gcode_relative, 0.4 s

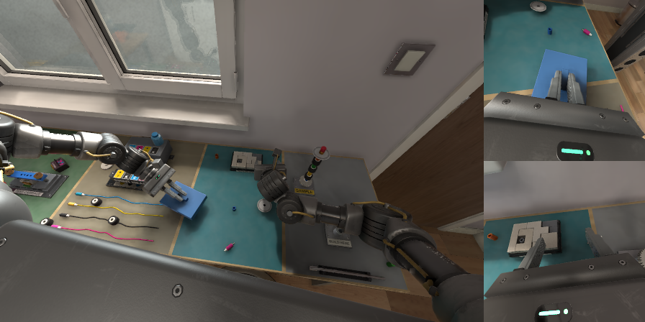R 570 4 78, 81 11 -57, 18 -98 6, 78. L 366 295 66, -20 -80 -57, -97 24 1, 13. Base. Head 12 53. Camera 122 18 675, 59 12 -80, 21 -98 0

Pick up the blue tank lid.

T1 G91 G1 X-70.2 Y-51.3 Z26.8 A1.8 B0.2 C12.8 S77.7
T2 G91 G1 X69.3 Y-57.4 Z13.7 A0.2 B-0.3 C5.4 S0.2
